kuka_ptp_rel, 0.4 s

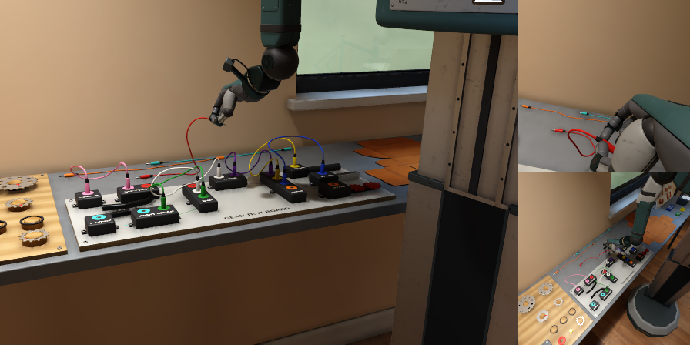R joints 82 68 113 -53 43, 172 -524 160, 46 -29 -84, -41 -91 9, 0, tips 17 37 105, 19 54 108, 6 44 63. Torso joints 897. Base. Camera 786 489 426, -57 -77 -31, -81 59 2

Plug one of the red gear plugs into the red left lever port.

PTP_REL {A1 -5.56, A2 3.17, A3 -0.21, A4 -4.79, A5 7.14}
